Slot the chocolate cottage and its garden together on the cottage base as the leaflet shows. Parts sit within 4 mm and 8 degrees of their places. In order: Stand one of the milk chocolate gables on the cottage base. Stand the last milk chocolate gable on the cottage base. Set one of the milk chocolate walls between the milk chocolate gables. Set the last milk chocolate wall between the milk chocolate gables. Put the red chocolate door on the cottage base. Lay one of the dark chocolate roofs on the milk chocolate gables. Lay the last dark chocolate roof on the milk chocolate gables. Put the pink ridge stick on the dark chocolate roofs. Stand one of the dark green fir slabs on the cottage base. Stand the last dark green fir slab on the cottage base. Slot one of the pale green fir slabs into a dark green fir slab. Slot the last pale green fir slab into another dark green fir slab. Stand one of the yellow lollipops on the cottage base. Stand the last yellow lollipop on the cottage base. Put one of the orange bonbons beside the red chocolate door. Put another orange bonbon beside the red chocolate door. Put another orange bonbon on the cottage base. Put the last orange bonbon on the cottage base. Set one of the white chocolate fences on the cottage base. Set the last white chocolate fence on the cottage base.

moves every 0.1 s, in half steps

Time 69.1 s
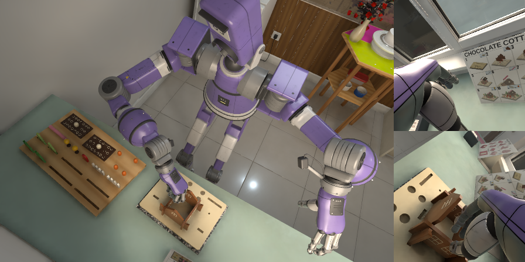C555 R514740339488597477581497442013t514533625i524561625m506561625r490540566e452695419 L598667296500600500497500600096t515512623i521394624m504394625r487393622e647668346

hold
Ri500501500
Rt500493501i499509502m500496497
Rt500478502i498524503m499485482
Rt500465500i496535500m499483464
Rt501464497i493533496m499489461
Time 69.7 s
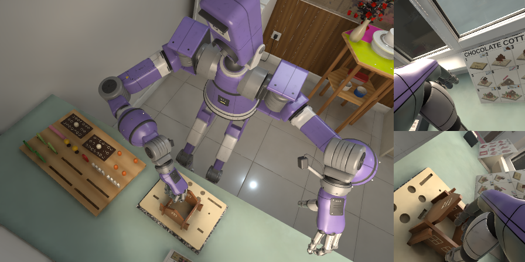C555 R514740339488597477581497442038t514512627i522586628m505545604r490540566e452695419 L598667296500600500497500600096t515512623i521394624m504394625r487393622e647668346

Rm501498471
Ri496508497m501500488
Rt500496499i498502499m501500495
Rm500501498
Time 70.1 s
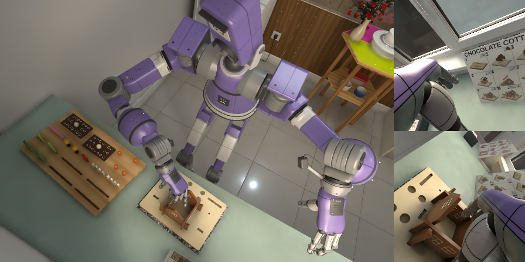C555 R514740339488597477581497442070t515488623i515603625m506543576r490540566e452695419 L598667296500600500497500600096t515512623i521394624m504394625r487393622e647668346

Rm500501498
R498500501t500508502i500497501
R491494504499498503500t500514502i500491501
R479486511497500503500t500516501i500488501
R457488522495500504500t500511500i500489500
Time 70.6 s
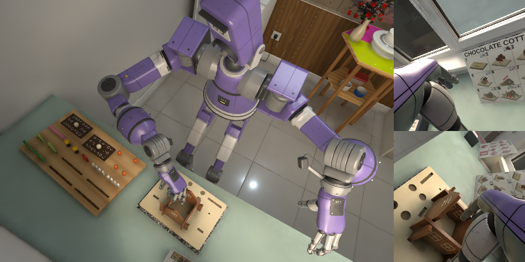C555 R511738340487596476582497442052t515501625i515594626m506544574r490540566e451694421 L598667296500600500497500600096t515512623i521394624m504394625r487393622e647668346

R438494532493500505500t500509499i500490499
R421502539490500506500t500512500i500490500
R412506545489500509500t500513500i500489500
R411510545490500508500t500511500i500488500
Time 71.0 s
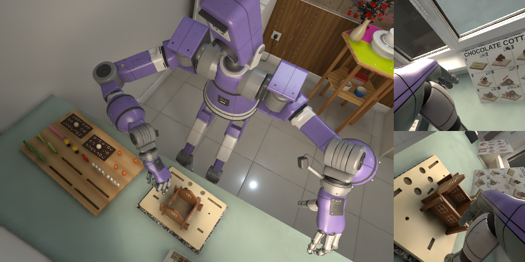C555 R495738348482593470582497443032t515515625i515580626m506544574r490540566e444691437 L598667296500600500497500600096t515512623i521394624m504394625r487393622e647668346

R407510547490502508500t500501500i500496500e477472587
R411512545490502508500t500503499i500495499m500500499e482470583
R411512545490500508500t500499500i500498500m501500500
R411512545490500508500t500503500i500496500
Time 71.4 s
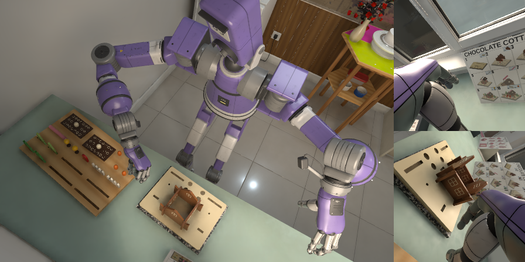C555 R475740357476590463582498442023t515520624i515573625m506543574r490540566e440685456 L598667296500600500497500600096t515512623i521394624m504394625r487393622e647669346

R408510544489502511500t500500501i499500500m500500501
R407512547489502511500t500505499i500495499m499500499
R411512545490500508500t500502500i500499500m499500500
R410512544490500508500t500503500i500498500
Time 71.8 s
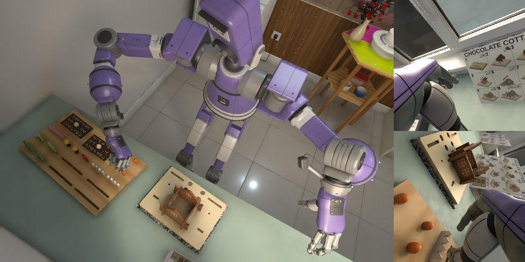C555 R455743367469584456581499442019t515523624i515570625m506543574r490540566e440680470 L598667296500600500497500600096t515512623i521394624m504394625r487393622e647668346

R408512544490500508500t500507499i500494499m500500498r500500498
R411512545489500509500t500501500i500499500m500500501r500500501
R410510544489500509500t500498500i500502500m500500501r500500501
R419510540490500508500
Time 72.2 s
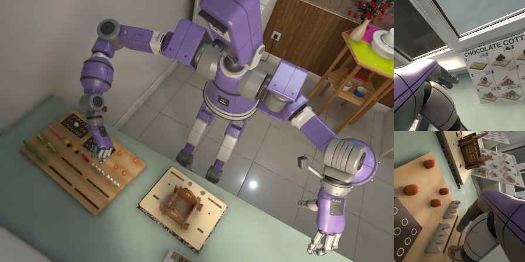C555 R434745376464578449581499441016t515525624i516569625m506543574r490540566e442676479 L598667296500600500497500600096t515512623i521394624m504394625r487393622e647668346

R431508533492500508500
R452506524494500507500
R467504516
R486502508
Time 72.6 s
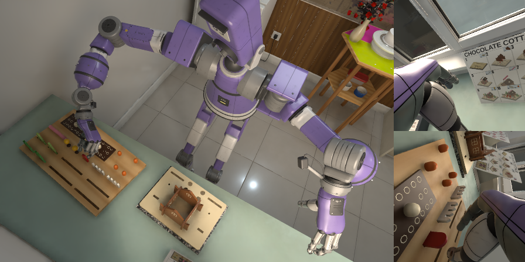C555 R423746382461575446581500441019t515523624i516570625m506543574r490540566e443675482 L598667296500600500497500600096t515512623i521394624m504394625r487393622e647668346

hold
hold
hold
R500512500
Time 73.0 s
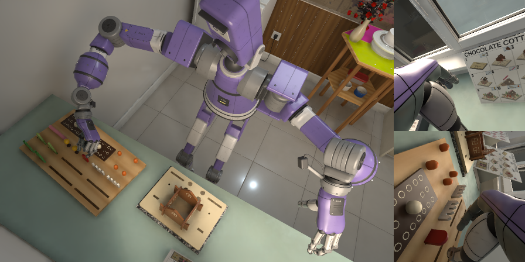C555 R422746382461574446581500441019t515523624i516570625m506543574r490540566e443675482 L598667296500600500497500600096t515512623i521394624m504394625r487393622e647668346

R500524500
R502530499
R502532499498502501500
R500530500
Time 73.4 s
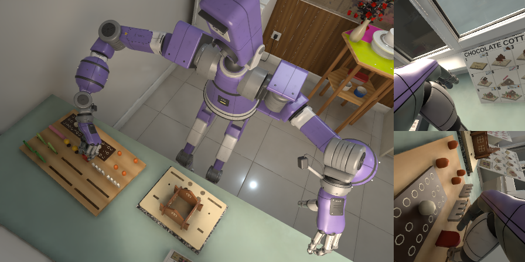C555 R422753382460574446580500441019t515523624i516570625m506543574r490540566e443678480 L598667296500600500497500600096t515512623i521394624m504394625r487393622e647668346

R500524500
R500514500
hold
hold
Rt500502500i500499500
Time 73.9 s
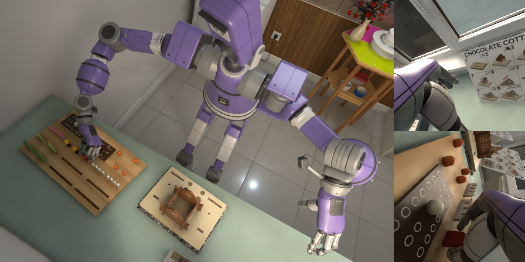C555 R422755382460574446580500440019t515523624i516570625m506543574r490540566e443680479 L598667296500600500497500600096t515512623i521394624m504394625r487393622e647668346

Rt500505500i500497500
hold
Rt500504500i500497500
Rt500499500i499497500
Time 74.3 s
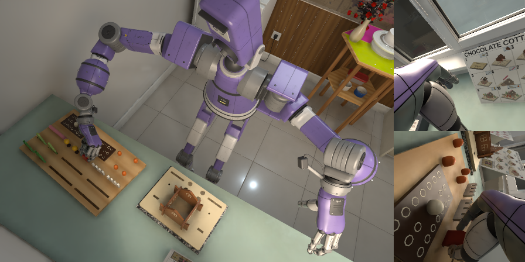C555 R422755382460574446580500440014t515527624i516568625m506543574r490540566e443680479 L598667296500600500497500600096t515512623i521394624m504394625r487393622e647668346

Rt500499500i499501500
Rt500505499i500497499m500500499r500500499
Rt501511498i502491498m500500497r500500497
Rt501514497i502488497
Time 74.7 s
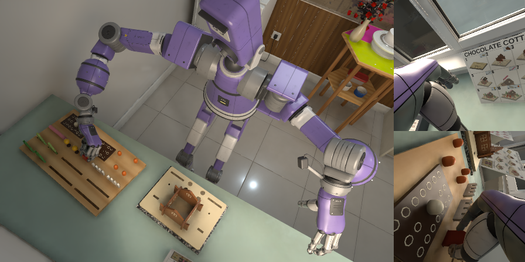C555 R422755382460574446580500440012t515528624i516567625m506543572r490540564e443680479 L598667296500600500497500600096t515512623i521394624m504394625r487393622e647668346

R500490500t501512497m500500497r500500497
R500482500m500500497r500500497
R500478500m500500497r500500497
R500480500m500500497r500500497
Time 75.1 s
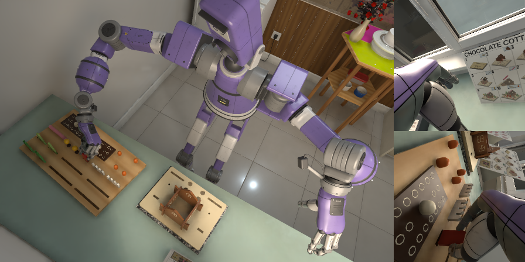C555 R422752382460574446580500440011t515529624i516567625m506543568r490540560e443679480 L598667296500600500497500600096t515512623i521394624m504394625r487393622e647668346

R500488500m500500497r500501497
R500496500
Rm500500497r500501498
hold
R501498502
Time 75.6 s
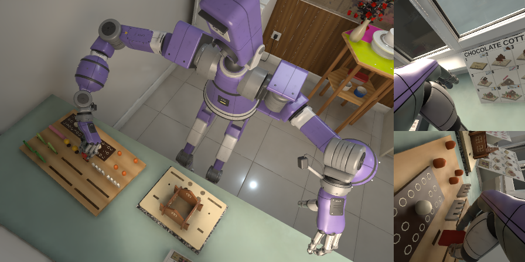C555 R422751382460574446580500440011t515529624i516567625m506543564r490542557e443678481 L598667296500600500497500600096t515512623i521394624m504394625r487393622e647668346

R504488505m500501499r500501499
R512474508
R526456506
R543444500
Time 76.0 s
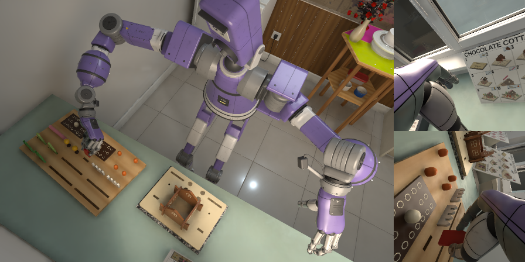C555 R426743383460574446580500440012t515529624i516567625m506544563r490543556e443673484 L598667296500600500497500600096t515512623i521394624m504394625r487393622e647668346

R561442479
R572450460
R577458445
R578468438e487520464
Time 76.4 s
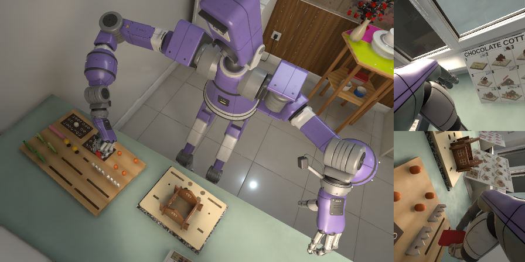C555 R442733374460574446580500441011t515529624i516567625m506544563r490543556e443672484 L598667296500600500497500600096t515512623i521394624m504394625r487393622e647668346

R577474434
R574474433
R578478438
R583476440498500501500
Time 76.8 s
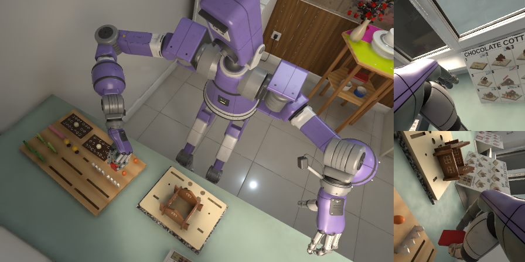C555 R460728360460574446581500441011t515529624i516567625m506544563r490543556e440679472 L598667296500600500497500600096t515512623i521394624m504394625r487393622e647668346

R586476445
R587476453
R593476458497498499500t502511497m500501499r500501499
R597476462
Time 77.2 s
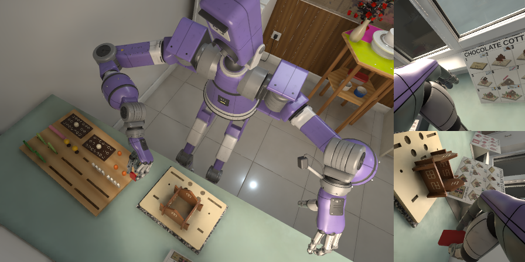C555 R479723350461573445581499441012t516529624i516567625m506545563r490543556e441688456 L598667296500600500497500600096t515512623i521394624m504394625r487393622e647668346

R597476469
R600476474
R598478481
R601476487498500501500e533524411
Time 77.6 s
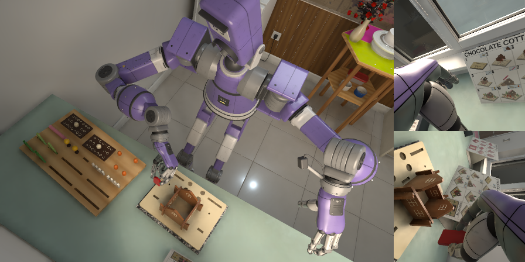C555 R501718345461573444581499441012t516529624i516567625m506545562r490544555e446696437 L598667296500600500497500600096t515512623i521394624m504394625r487393622e647668346

R602476490e540520408
R603482492497498499500e550522410
R601498493e557528418
R594520496
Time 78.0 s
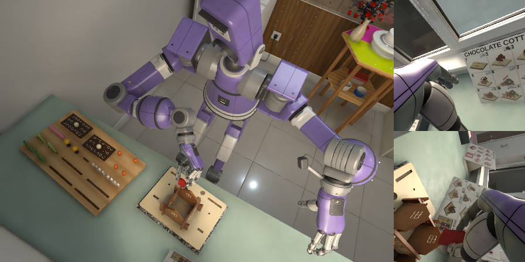C555 R523716344462573443581498442012t516529624i516567625m506545562r490544555e456701418 L598667296500600500497500600096t515512623i521394624m504394625r487393622e647668346

R578552500
R553580502
R528596504498498501500
R509600505
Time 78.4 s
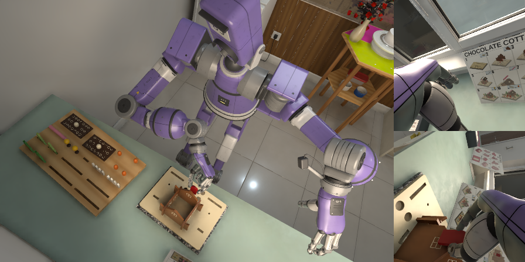C555 R533733344461572443582498442012t516529624i516567625m506545562r490544555e466712416 L598667296500600500497500600096t515512623i521394624m504394625r487393622e647668346

R497592508e500532543
R492576506
R493556503
R494540502
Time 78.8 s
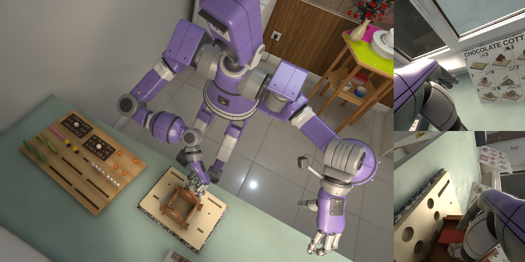C555 R531748345461572442582498442012t516529624i516567625m506545562r490544555e466718424 L598667296500600500497500600096t515512623i521394624m504394625r487393622e647668346

R496520502
hold
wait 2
R500502500
R500504500499498503500
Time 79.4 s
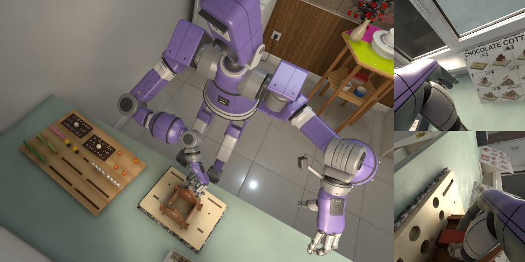C555 R531750345462572442582497443012t516529624i516567625m506545562r490544555e466719425 L598667296500600500497500600096t515512623i521394624m504394625r487393622e647668346

R500506500
R500508500
R500508500
R500508500
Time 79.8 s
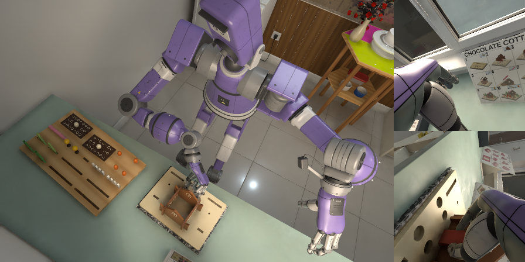C555 R531751345461571442582498443012t516529624i516567625m506545562r490544555e466719426 L598667296500600500497500600096t515512623i521394624m504394625r487393622e647668346

R500508500
R500508500
R501506502
hold
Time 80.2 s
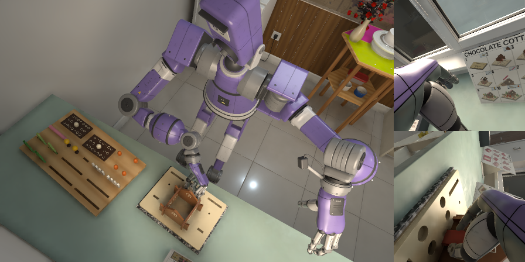C555 R531753345461571441582498443012t516529624i516567625m506545562r490544555e467720426 L598667296500600500497500600096t515512623i521394624m504394625r487393622e647668346

R500502500
hold
R500500500
hold
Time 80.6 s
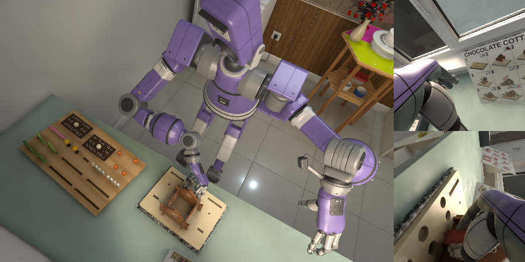C555 R531753345461571442582498443012t516529624i516567625m506545562r490544555e467720426 L598667296500600500497500600096t515512623i521394624m504394625r487393622e647668346

hold
hold
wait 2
Rt500510498i501490498
Rt500504499i500496499
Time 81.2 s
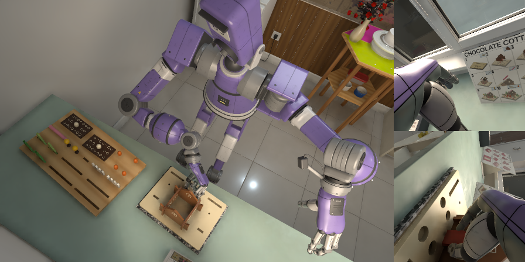C555 R531753345461571442582498443012t516529624i515567625m506545562r490544555e467720426 L598667296500600500497500600096t515512623i521394624m504394625r487393622e647668346

Rt500499500i500501500
R501490502
R502478506t500499500
R504470505
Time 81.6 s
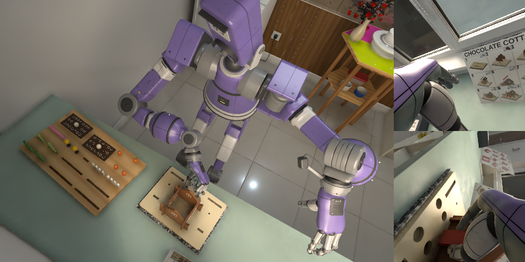C555 R532750346461571442582498443015t516527624i515569625m506545562r490544555e466719426 L598667296500600500497500600096t515512623i521394624m504394625r487393622e647668346

R504472505
R503480503
hold
Rt501501500
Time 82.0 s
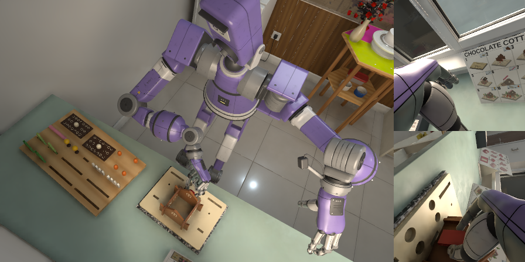C555 R532747347461571442582498443015t516527624i515569625m506545562r490544555e466719425 L598667296500600500497500600096t515512623i521394624m504394625r487393622e647668346

hold
hold
Rt500501499
Rt499504499i500498500m500498511r500497510
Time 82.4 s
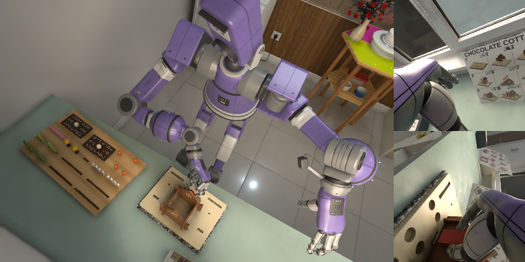C555 R532747347461571442582498443015t516527624i515569625m506545563r490543556e466719425 L598667296500600500497500600096t515512623i521394624m504394625r487393622e647668346

Rt500508498i501493498m500498509r500497508
Rt500512497i501488497m500500503r500499503
Rm500500497r500500497
R499502498501500502500
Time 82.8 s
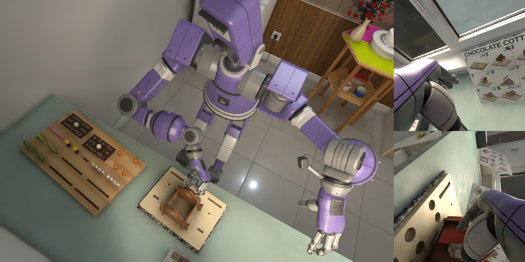C555 R532747347461571442582498443011t516529624i515567625m506543568r490541560e466719425 L598667296500600500497500600096t515512623i521394624m504394625r487393622e647668346

R498508494m500500497r500501497
R497512493502500504500m500500497r500501497
R496514495m500500497
R498510494499500503500m500501498r500501498
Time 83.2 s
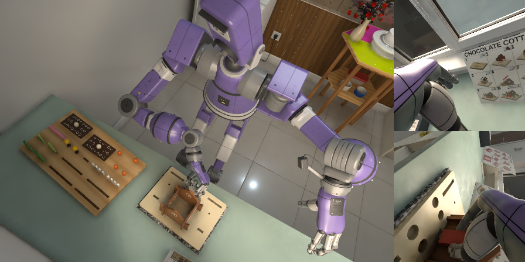C555 R531749345460571442582501443011t516529624i515567625m506543565r490542557e467719424 L598667296500600500497500600096t515512623i521394624m504394625r487393622e647668346

R499506498
R500502500
Rm500501499
hold
R500500500502500499500
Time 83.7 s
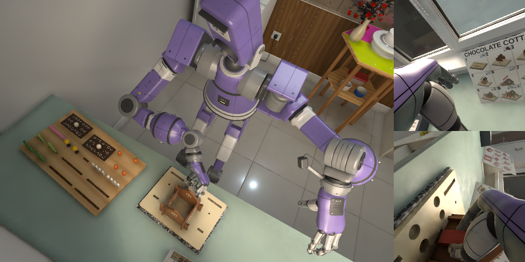C555 R531750345459570442582501443012t516529624i515567625m506545563r490543556e467719424 L598667296500600500497500600096t515512623i521394624m504394625r487393622e647668346

R498502501504500498500
R498504501504500498500
R500508500
R500510500
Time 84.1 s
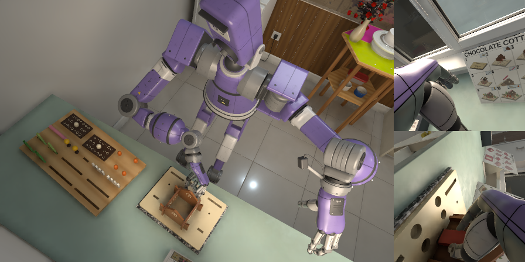C555 R531750345460572443582501443012t516529624i515567625m506545563r490543556e467719424 L598667296500600500497500600096t515512623i521394624m504394625r487393622e647668346

R500512500
R500510500
R500500500
hold
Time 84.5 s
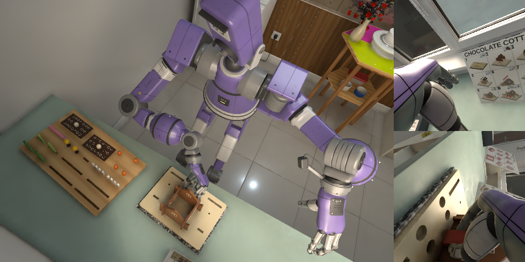C555 R531752345460572443582501443012t515529624i515567625m506545563r490543556e467719425 L598667296500600500497500600096t515512623i521394624m504394625r487393622e647668346

hold
hold
R500498500
hold
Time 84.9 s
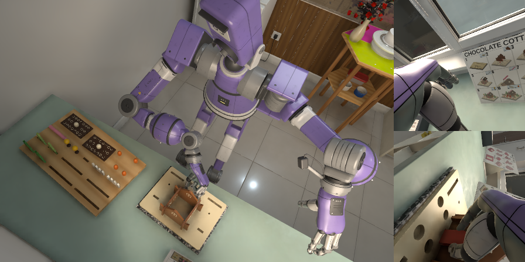C555 R531751345460572443582501443012t515529624i515567625m506545563r490543556e467719425 L598667296500600500497500600096t515512623i521394624m504394625r487393622e647668346

hold
R500504500502500499500
R500508500503500497500
R500508500
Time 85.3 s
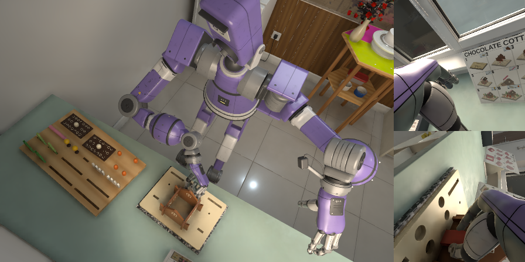C555 R531752345461573444582501443012t515529624i515567625m506545563r490543556e467719425 L598667296500600500497500600096t515512623i521394624m504394625r487393622e647668346

R498508501502500499500
R498504501502500499500
R500502500
R500500500
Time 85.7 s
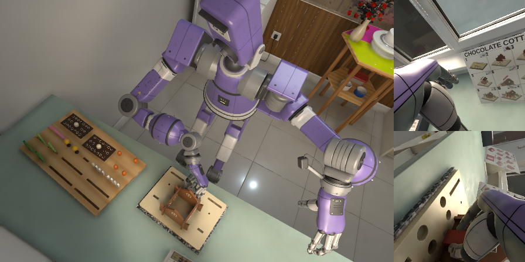C555 R531753345461574445582501443012t515529624i515567625m506545563r490543556e467719425 L598667296500600500497500600096t515512623i521394624m504394625r487393622e647668346

hold
hold
hold
hold
Rt502510498
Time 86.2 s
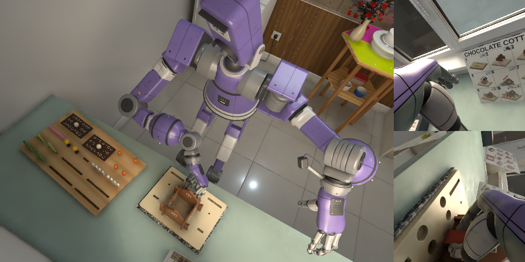C555 R531753345461574445582501443012t515529624i515567625m506545563r490543556e467719425 L598667296500600500497500600096t515512623i521394624m504394625r487393622e647668346

Rt501505499i501495499
Rt499500500i500500501
Rt500499500i500501500
Rt500499500i500501500
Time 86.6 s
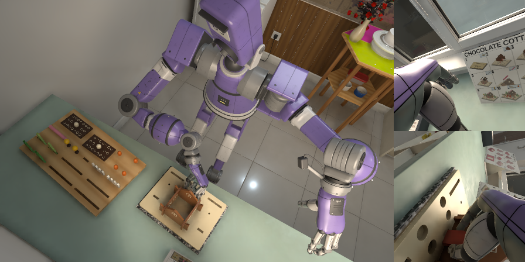C555 R531753345461574445582501443014t515528624i515569625m506545563r490543556e467719425 L598667296500600500497500600096t515512623i521394624m504394625r487393622e647668346

Rt500499500i500501500
Ri500501500
hold
hold
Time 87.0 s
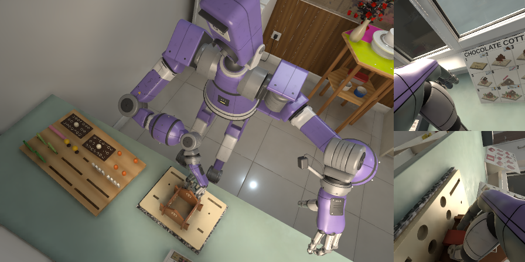C555 R531753345461574445582501443015t515527624i515570625m506545563r490543556e467719425 L598667296500600500497500600096t515512623i521394624m504394625r487393622e647668346

R503492501t500497500m500499503r500499503
R504480505m500500506r500499505
R504472505t500497500i500501500m500500506r500499505
R504470505m500501504r500499505
